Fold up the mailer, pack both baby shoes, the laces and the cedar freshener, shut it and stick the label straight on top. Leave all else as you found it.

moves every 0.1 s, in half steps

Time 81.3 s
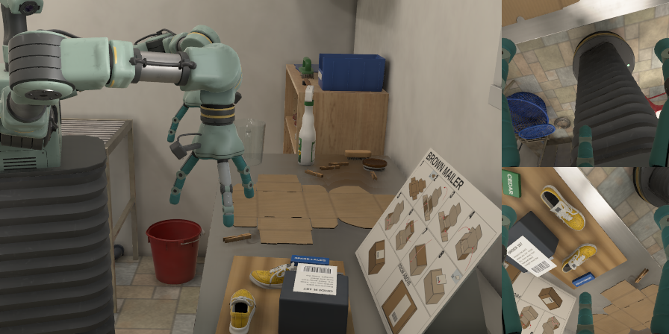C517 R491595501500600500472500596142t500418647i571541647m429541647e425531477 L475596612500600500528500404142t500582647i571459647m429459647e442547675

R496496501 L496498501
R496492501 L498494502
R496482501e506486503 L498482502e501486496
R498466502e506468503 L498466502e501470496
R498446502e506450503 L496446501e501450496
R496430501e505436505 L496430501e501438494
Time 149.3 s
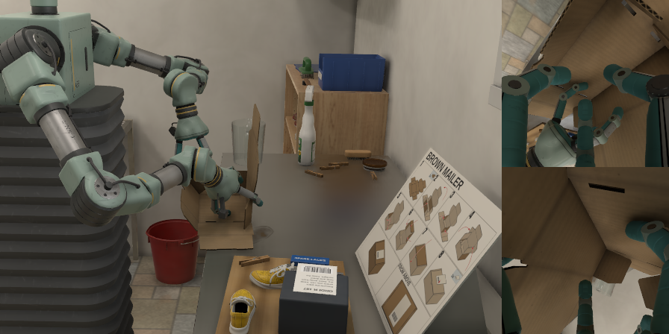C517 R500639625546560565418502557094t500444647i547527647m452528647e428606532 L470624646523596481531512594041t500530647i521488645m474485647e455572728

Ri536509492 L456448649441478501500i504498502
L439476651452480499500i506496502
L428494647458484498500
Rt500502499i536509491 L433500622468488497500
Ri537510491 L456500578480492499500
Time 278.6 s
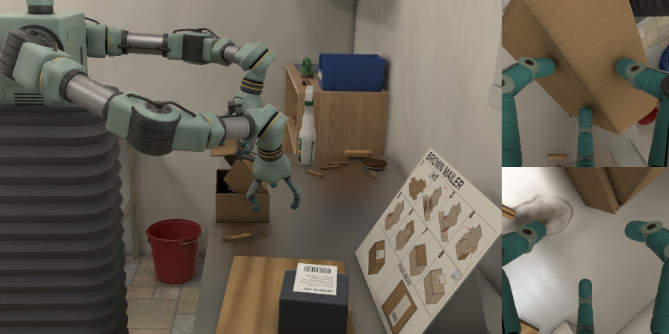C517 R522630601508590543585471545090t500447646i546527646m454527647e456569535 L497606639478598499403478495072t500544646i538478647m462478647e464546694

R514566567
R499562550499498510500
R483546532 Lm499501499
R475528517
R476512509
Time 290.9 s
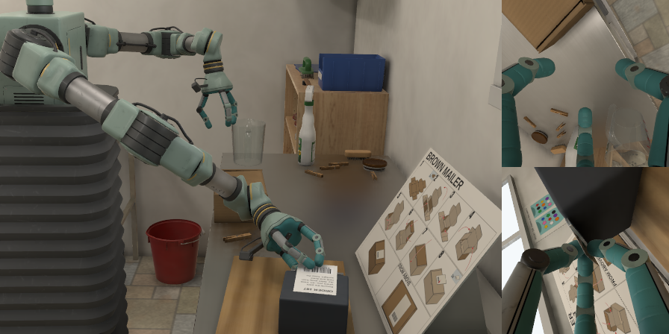C517 R537630511551523417568549555004t500491647i509506647m491505646e455575536 L485601685519597483403521511072t500543646i538478646m462478646e434550753

Ri495497499m504498500
Rt500504499i499499499m504497500
Rt500504498i496497497m503499498
Rt500508496i490494494m507496495
Rt500510494i487492492m510495493
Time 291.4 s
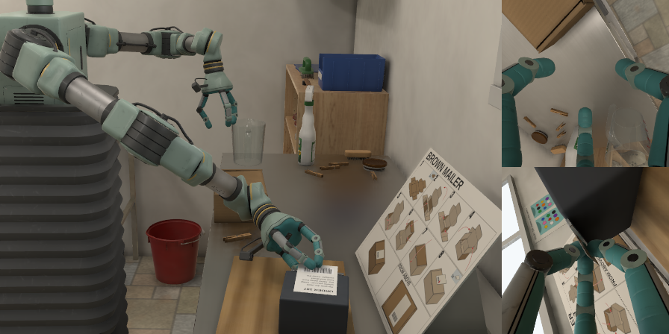C517 R537630511550523417568549555001t500493647i508506647m493504647e455575536 L485601685519597483403521511072t500543646i538478646m462478646e434550753

Rt500509495i488492493
R497492506
R498486512
R499478518
R501472522t500509495i487492492m510494494
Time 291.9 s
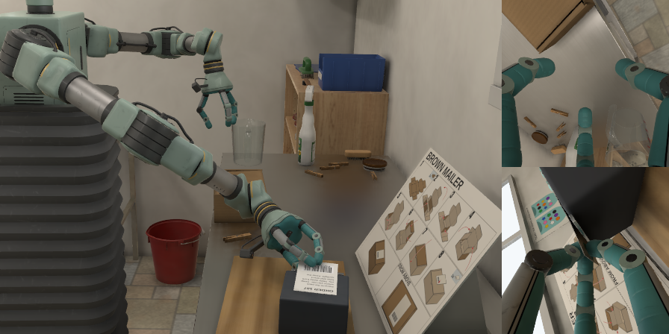C517 R537629512550523417568548555000t500494647i508505647m494504646e455574536 L485601685518597483403520511072t500543646i538478646m462478646e434550753

R500460524t500510494i486492491m511493493
R500450516t500508496i489493493m509495495
R498436512e506466487
R499426508
R497414506
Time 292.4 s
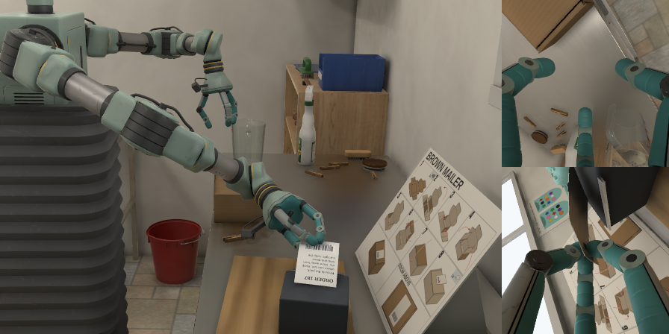C517 R538618516551523417568548555000t500494647i507505647m494504646e455569533 L485601686519597483403521511072t500543646i538478646m462478646e434550753

R496410501
R496430501
hold
R498482502
hold
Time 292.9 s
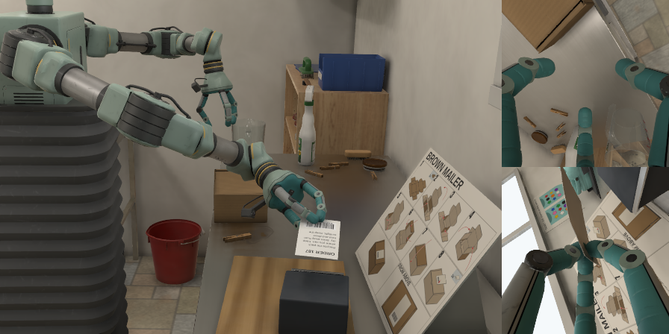C517 R537608516551523417568549555000t500494647i507505647m494504646e454564529 L485601686519597483403521511072t500543646i538478646m462478646e434550753

hold
hold
R485486532506494511500 L501500496500508502500t500492500i493504500m507504500
R474476565513488522500e503472492 L505504491498514502500t500489500i490506500m510506500
R465470600523478536500 L510508485497522504500t500488500i490506500m510506500
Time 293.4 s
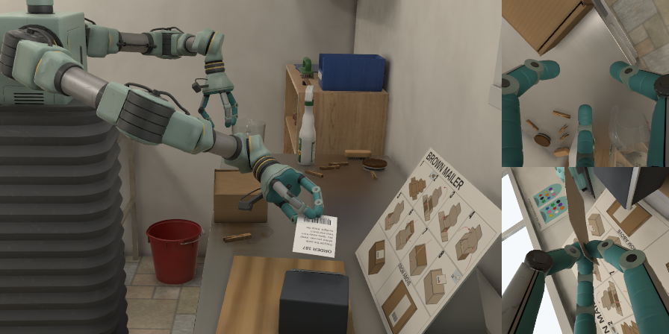C517 R536607521552529420563551559000t500494647i507505647m494504646e454562528 L485601685517597482403520515056t500535646i532482647m468481647e434551753

R458474619530470545500i488493493 L512508486495524503500t500489500i490506500m510506500
R457480623535462550500t500510495i487492492m511494493 L512510486495524503500t500489500i490506500m510506500
R458486619537458550500t500511494i485491491m512493492 L514510486495524503500t500489500i490506500m510506500
R459488611538452546500i485491490m513493492 L515510484495524503500t500489500i489506500m510506500
R462490606538448544500 L517508482496524501500t500489500i489506500m510506500
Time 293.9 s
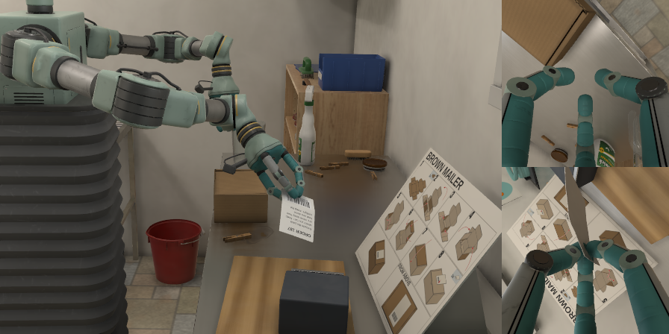C517 R528605544555562444527549583000t500495646i507505647m494504646e453554523 L489604682511597477406518530024t500519646i517490647m482490647e437554750

R463490600539444538500 L517508482496524501500t500497499i496502498m504503498
R465492598539440534500 L517508480496526501500t500488494i484510491m517510491
R466492594538438528500 L517508478495526503500t500498500i498501499m503502499
R466492592539436522500t500509495i487492492m511494494 L518508476495526503500t500489495i486508493m513507493
R466494592538434516500t500510494i486491490m512493492 L518508474497524504500t500483490i479512484m520511485
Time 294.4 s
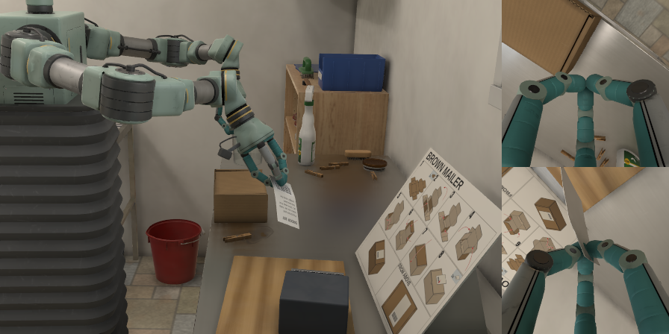C517 R521605564553583486482528594000t500494646i507505647m494504646e448550517 L492606677505596473413517545000t500508643i506497643m494497642e441556745

R466496592539434512500t500511494i485491490 L518508474498524502500t500502501i501499501m499499501
R466496596540434506500 L518506474498524502500m497498503e526518461
R465496600540434500500 L518506474495524503500t500505503i505497504m495497504
R464498606541434494500t500509495i487492492m511494493 L518506476495524503500t500498499i497501499m502501499
R463498612542434488500t500510494i486491491m512493492e483536491 L518506474495524503500t500485492i482510488m518510488
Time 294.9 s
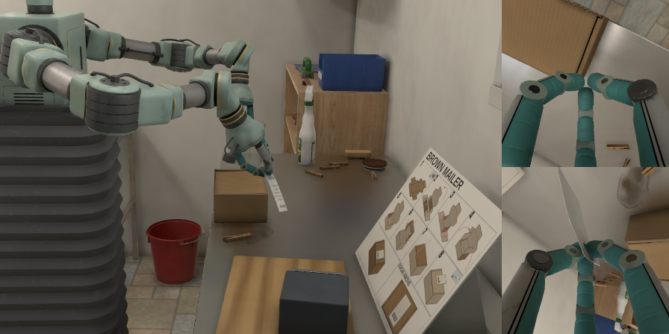C517 R515605582548584527445505583000t500495646i507505647m494504646e443554512 L496607673498596470420517558005t500511645i509495645m491495645e445559739

R459500623543438482500t500511494i485491490 L520506475496524501500t500497499i496502498m505502498
R456500635543442480500 L520506475496526501500t500496499i494503497m507503497
R452500647535456481500 L520508475495526503500t500505502i504498502m496497502
R449500654524470485500 L518508476497526504500t500502501i501500501m499499501
R451498652514484490500t500509495i487492492m511494493 L518508476497524504500t500503502i505497503m496497503
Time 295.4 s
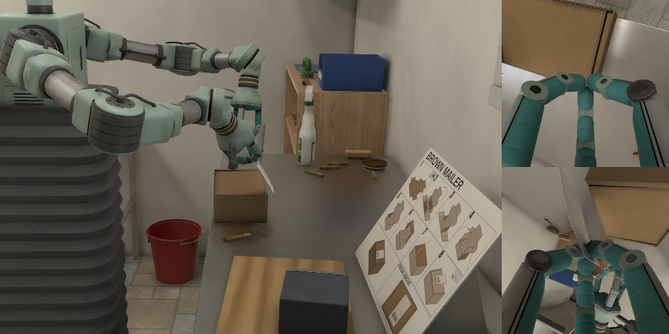C517 R507605609540567562419494559000t500495646i507505647m494504646e443563515 L500609668491595469431517570003t500511645i508496645m492496645e450561731

R453498641t500508496i489493493m509495495 L518506476496524501500i503498502
R460496617 L518506476496524501500
R468496594 L518506476496524501500
R479496560502500500500t500508496 L511504481
R487496532
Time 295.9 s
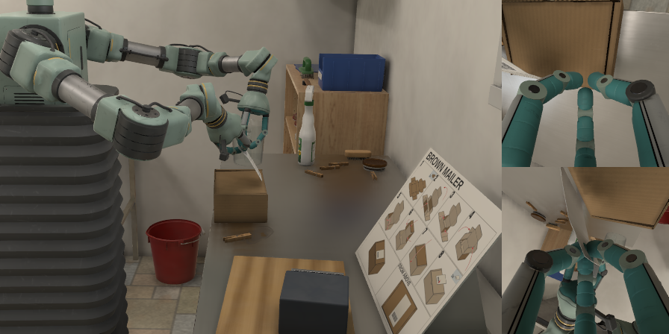C517 R500605632539564566417494556000t500494647i507505647m494504646e451570527 L504611663484593468442518580008t500512647i510494646m490494647e455561722

L501498496500504500500
hold
hold
hold
R496498499 L501504494
R496500497502502502500 L504510488
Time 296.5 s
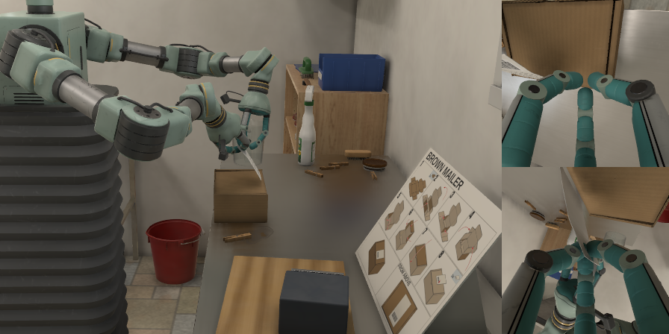C517 R499605633539564566417493556000t500494647i507505647m494504646e452570528 L504611662484593468444518581008t500512647i510494646m490494647e455561721

R495516495 L505514482
R494532497 L505516481
R486542498 L507516481
R476542500 L507518481
R467538501 L507518483
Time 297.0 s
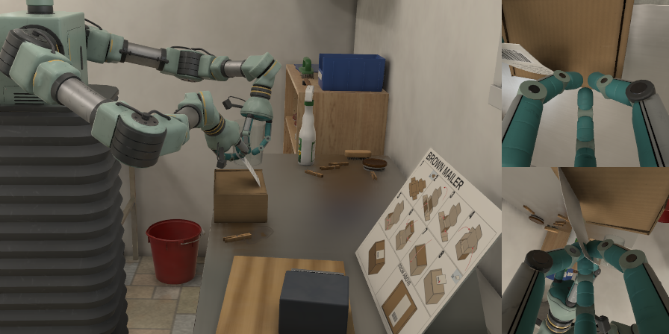C517 R498610633539564566418492556000t500494647i507505647m494504646e450574528 L506615659484593468444518581008t500512647i510494646m490494647e456563716

R466538499 L507518479
R466538499 L505518452
R470540500 L503518424
R474542500 L503520401
R480542499 L501522395
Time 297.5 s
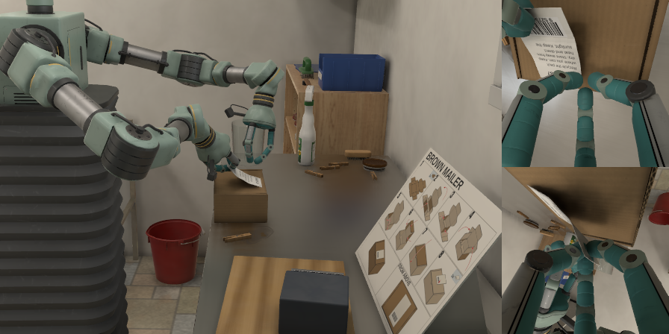C517 R492619632539564566418492556000t500494647i507505647m494504646e446580527 L508619649483593468444518581008t500512647i510494646m490494647e459565707

R486530500 L501530411
L499538437
L497542463
L497540481
L497534491
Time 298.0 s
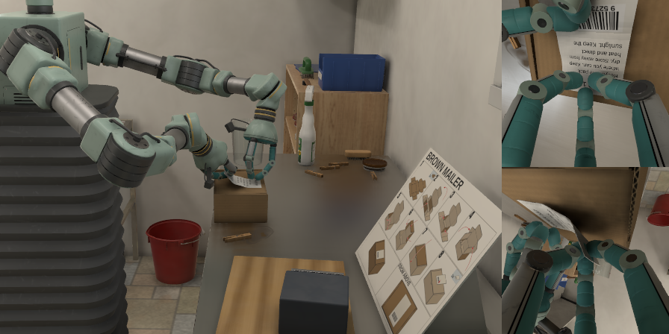C517 R491623632539564566418492556000t500494647i507505647m494504646e444583527 L509626636483593469444517581008t500512647i510494646m490494647e460569695

L496528497
L496526501
R498498502 L496532501
Ri488493493m509495494 Lt500503502m498500501
Rt500510495i486492492m511494494 L496528499m496500502
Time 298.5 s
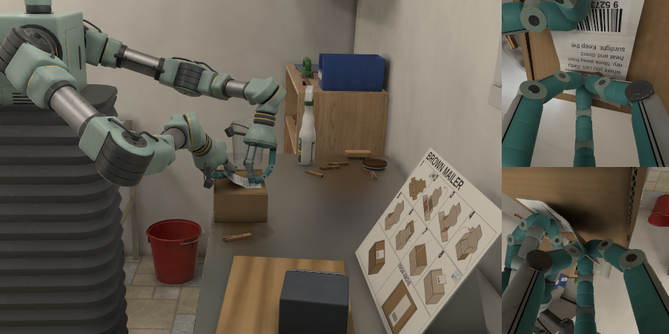C517 R490623632540564566418493556000t500494647i508504647m494503646e444583527 L509629635484593468444518581004t500508644i510494646m493494645e459570693

Rt500511494i485492491m512493493 Lt500506504
Ri484491490m513493492 Lt500507504m494501503
Lt500508505m493501503
Lt500509505m492501503
Lt500510505
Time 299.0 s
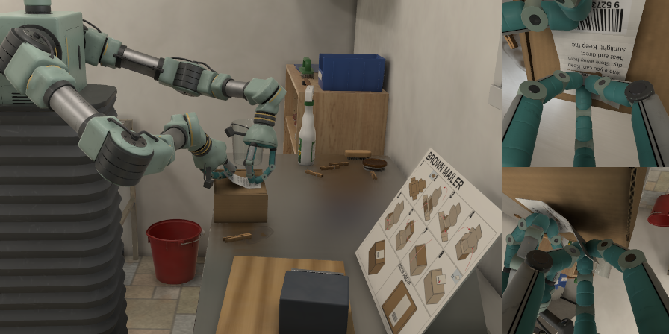C517 R490623632539564566418492556000t500494647i508504647m494503646e444583527 L509629635484593468444518581003t500508644i510494646m493494645e460570693

Lt500510506m491501504
Rt500509494i486493491m511494493 Lt500511506m490501504
R498500502t500501497i495498495m503499496 Lt500512506m489501504
R494500501t500492499i504503498m494504499 Lt500513506m488501504
R488502500t500489500i508505500m491506501 Lt500513507m488500505
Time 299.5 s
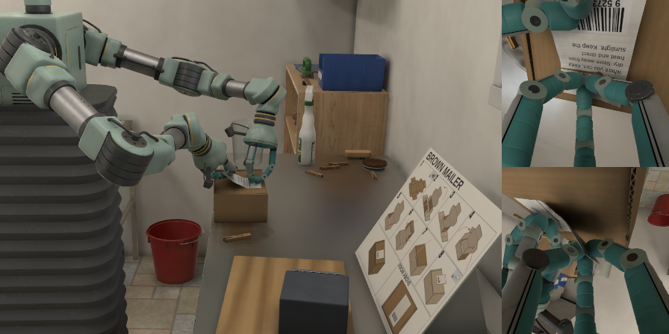C517 R490623633539564566418492556001t500492645i509504646m493504645e444583527 L509629635484593468444518581004t500509644i510494646m493495645e460570692

R478498499t500490501i508506500 Lt500514507m487500505
R466496497t500494501i506506500 Lt500514507
R453486491i504507500 Lt500515507m487499505
R438474479i503507499 Lm487498505
R427458461i501512500 Lt500515506m487497505
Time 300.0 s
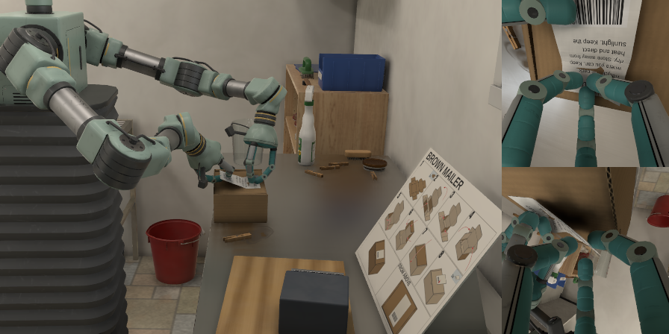C517 R486622632540564566418493557020t500482647i519501647m485509647e442584526 L509628634484593467444518581005t500510646i510494646m491497646e460570692

R423444436i499514499 Lm486496505
R427426418i498513499 Lt500517507m486495505
R441406408i499506500 Lt500517506
R455412424i499502500 Lt500518507m485495506
R471436453i498501500 Lm485494506
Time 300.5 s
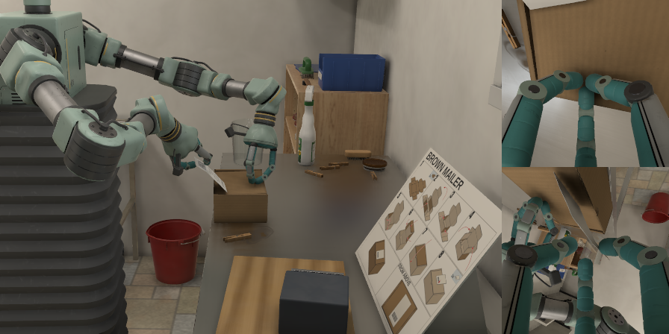C517 R473610618540564566418492557023t500482647i517515646m485509647e433573510 L509628634485593468444519581004t500509645i510494646m491496645e460570692

Ri498499500
Ri497499501 Lt500519507m484493506
Ri498498501
Ri498497500 Lm483492507
Ri499497500 Lt500520507
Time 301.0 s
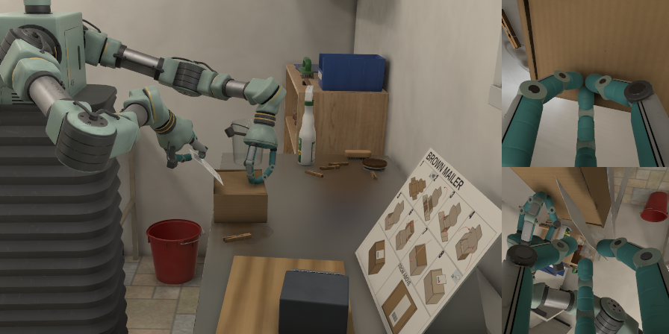C517 R471604614539564566418492556021t500482647i514514647m485509647e432569507 L509628634484593468444519581004t500509645i510494646m491496645e460570692

Ri499497500
R504500503i500496500 Lm482491507
R506500503i501496500 Lt500521507
Ri501496500 Lm481490507
Ri501498500
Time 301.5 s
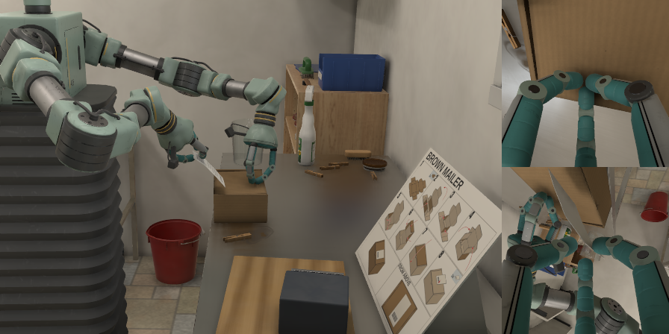C517 R471605614539564566418492556019t500482647i515508647m485509647e432569507 L509628634484593468444519581005t500509645i510494646m491496645e460570692

Ri501499500 Lt500521507m481489508
Lm480488508
Lt500522507
Lm480487508
Ri500501500 Lm479487508
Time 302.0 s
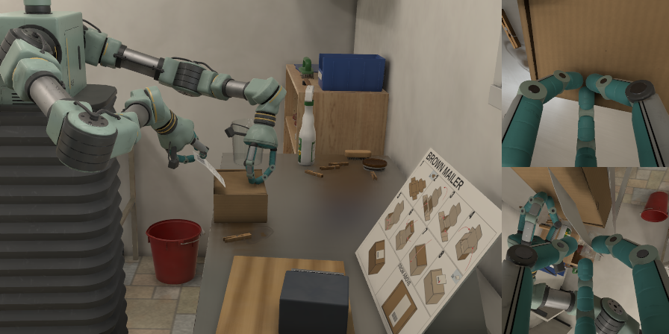C517 R471605614539564566418492556019t500482647i516507647m485509647e432569507 L509628634485593468444519581005t500510645i510494646m491497645e460570692

L494524511m479486508
L494500511
Ri500501500 L494474515503496505500m478485508
L492456539510482514500m478486508
R501498506 L492450568517466525500m484492505
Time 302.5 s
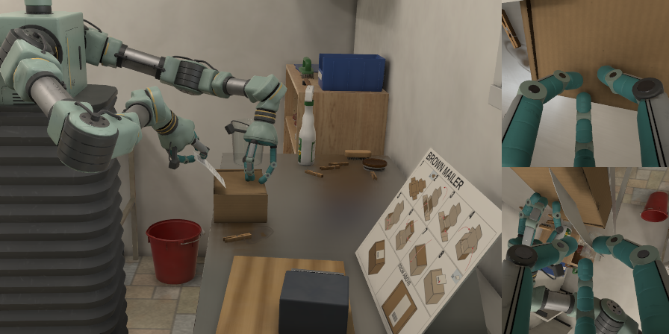C517 R472605614539564566418492556020t500482647i516509647m485509647e432569507 L509626636483594469442516580028t500528651i510494646m479485652e460568694

R512498516500502498500i500501499 L490444592524454532500t500494499m492498502
R526496530501502496500 L489444603527448536500t500484496m511508496
R540498540501504494500 L488446607529446539500t500483495m517511494
R548498546499506494500 L491450602527446536500m517510494
R552500546499506494500 L495464574518460527500
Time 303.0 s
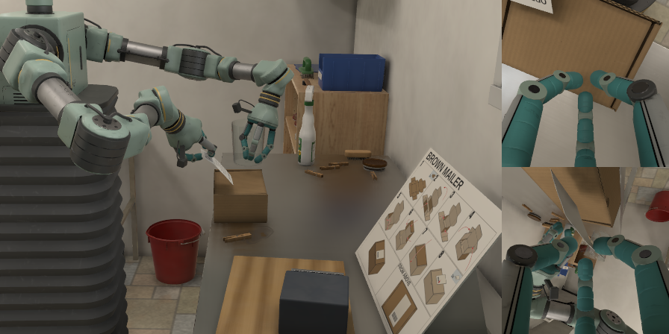C517 R476605618541563566418493557020t500482647i515509646m485509647e437572512 L507617652472593476420491559015t500515648i510494646m483490650e462558701

R552500546501506494500i501500501 L496478544
R552500546501506494500 Lm502501499
R552498546501506492500 L495496505502498502500
R552498546
R548498544499504492500
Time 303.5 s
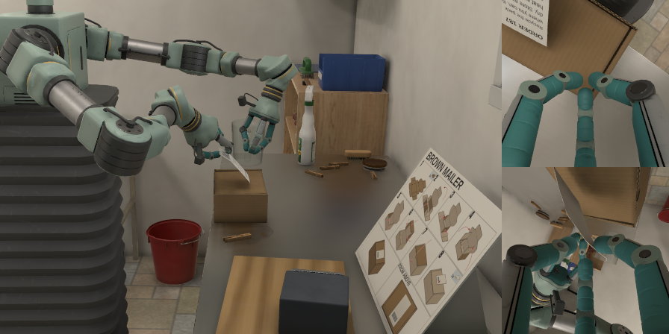C517 R487605627546561564420496560021t500482647i517510647m485509647e444576522 L507614660466591478414480547009t500513647i510494646m489494647e462556702

R536498532i499499500
hold
R505498509500502498500
hold
hold
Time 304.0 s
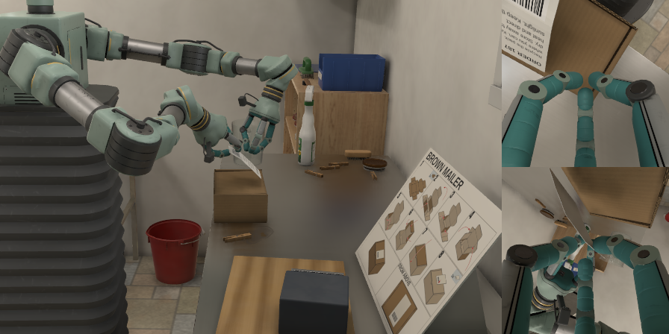C517 R493605632549560563421499562020t500482647i516509647m485509647e447577527 L507614660466591478414479547009t500513647i510494646m489494647e462556702

hold
hold
hold
R496496501 L493498503
R494496501
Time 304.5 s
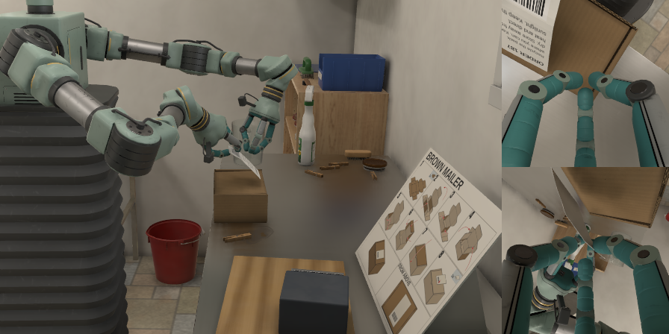C517 R493605632549560563421499562020t500482647i516509647m485509647e447577527 L507614660466591478414479547009t500513647i510494646m489494647e462556702

hold
hold
hold
hold
R498516500500502502500
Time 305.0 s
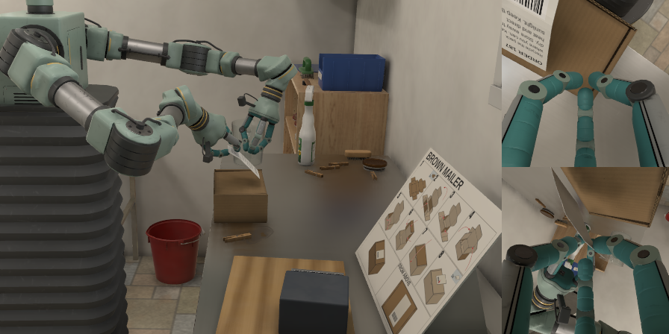C517 R492605632549560563422499562020t500482647i516509647m485509647e447577527 L506614660466591478414479547009t500513647i510494646m489494647e462556703

R498534498498502502500i499500499
R494546499
R486546500498502502500
R480542499i500501500
R476540500i501501500 L495498495
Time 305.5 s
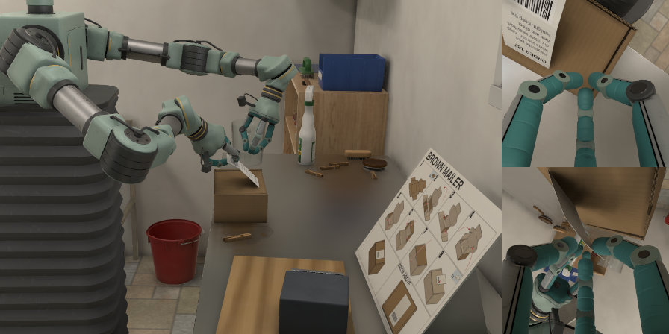C517 R491613632549561562422498563019t500482647i515509646m485509647e445582527 L506614660466591478414479547009t500513647i510494646m489494647e462556703

R476540500 L495504467
R478542501i501500501 L494510432
R482540499 L493518408
R486538498 L492522402
R490532499 L493524410
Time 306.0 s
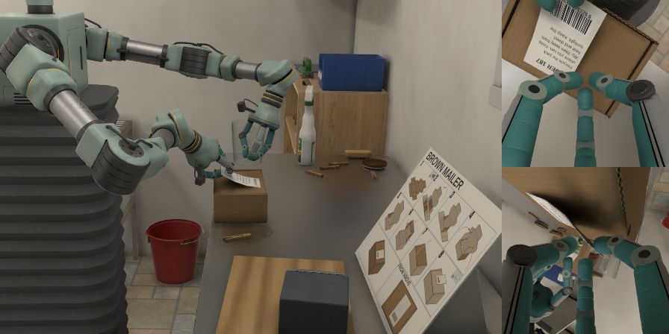C517 R488621631549561562422498563020t500482647i516509647m485509647e441587527 L506616648466591478414479547009t500513647i510494646m489494647e463557693

R494524501 L493524422
R493516503 L494516448
L494508473
hold
hold
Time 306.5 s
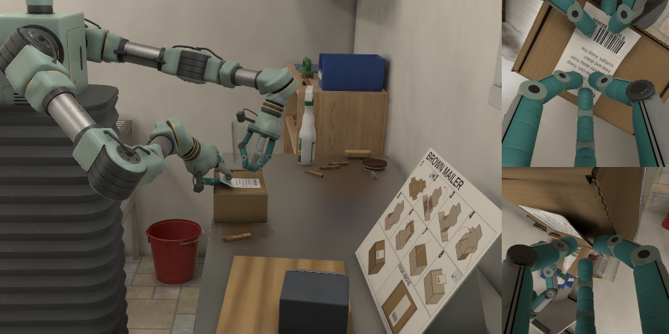C517 R487625631549561562422498563020t500482647i516509647m485509647e439589527 L506620637466591478414479547009t500513647i510494646m489494647e463559682

hold
hold
hold
L493496503
Ri499500499
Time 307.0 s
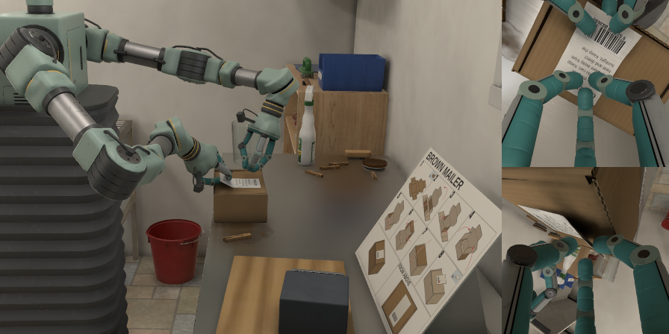C517 R487625631549561562422498563020t500482647i516509647m485509647e439589527 L506620637466591478414479547009t500513647i510494646m489494647e463559682

hold
L493496503
L493496503
Ri500501500
hold
